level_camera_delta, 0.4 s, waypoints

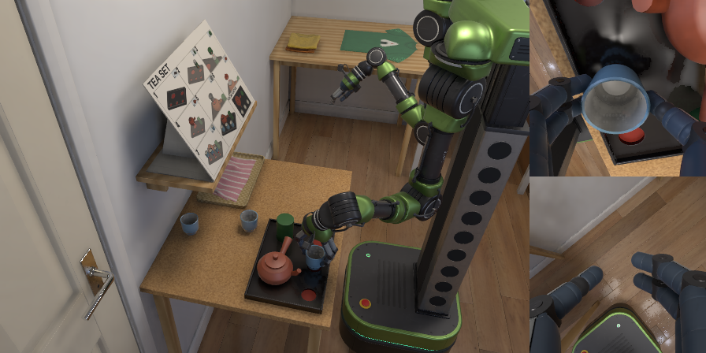R 297 920 1622, -33 87 37, 74 0 67, 28, tips 0 -23 146, 12 22 146, -12 22 147. L 141 1007 855, 0 100 0, -84 0 55, 48, tips 0 32 145, 12 -33 146, -12 -34 146. Base. Camera 1070, 0 64 77, 100 0 0

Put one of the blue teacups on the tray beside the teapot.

R500500500500500500501t500500500i500500500m500500500 L501512500499500500486t500487498i500510498m500511498 B500500500
